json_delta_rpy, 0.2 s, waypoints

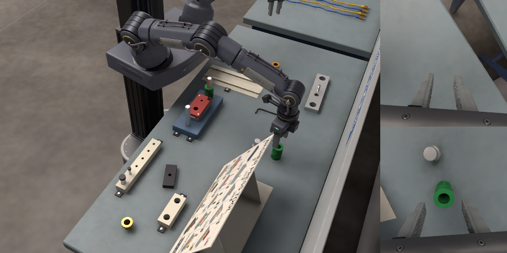R 667 -150 100, -1 0 -100, 4 100 0, 54. L 279 470 172, 0 0 -100, 52 85 0, 30. Base. Camera 975 -1068 1165, -42 53 -74, 79 61 0

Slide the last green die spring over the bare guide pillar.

{"right": {"position": {"x": 0.7, "y": 0.4, "z": 0.3}, "rotation": {"roll": 0.0, "pitch": -0.3, "yaw": 0.0}}, "left": {"position": {"x": -0.1, "y": 0.0, "z": 0.1}}, "base": {"forward": 0.0, "left": -0.1, "turn_left": 0.0}}
